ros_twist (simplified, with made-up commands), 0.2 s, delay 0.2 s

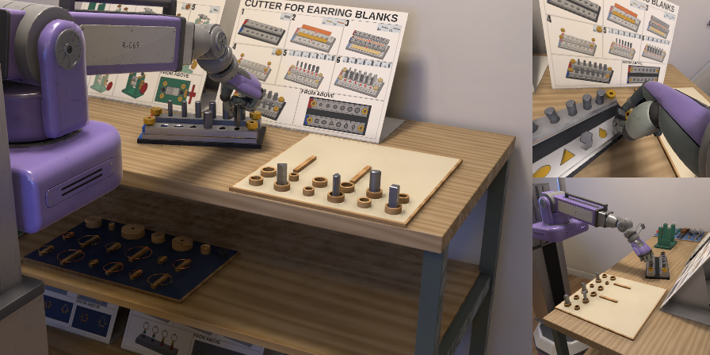R 689 2 76, 21 32 -93, 82 -57 -1, 0, tips 15 41 122, 16 63 122, 7 33 73, -8 29 67, -17 31 59. Base. Camera -864 -854 626, 83 42 -37, 45 -89 1

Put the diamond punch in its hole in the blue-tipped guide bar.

twist: {linear: {x: 0.002, y: -0.001, z: -0.012}, angular: {x: 0.03, y: 0.02, z: 0.02}}
gripper: {position: 0.000}
thumb: {thumb_x: 0.000, thumb_y: 0.000, thumb_z: 0.000}
index: {index_x: 0.000, index_y: 0.000, index_z: 0.000}
middle: {middle_x: 0.000, middle_y: 0.000, middle_z: 0.000}
ring: {ring_x: 0.000, ring_y: 0.000, ring_z: 0.000}
little: {little_x: 0.000, little_y: 0.000, little_z: 0.000}
cmd_vel: {linear: {x: 0.000, y: 0.000}, angular: {z: 0.00}}
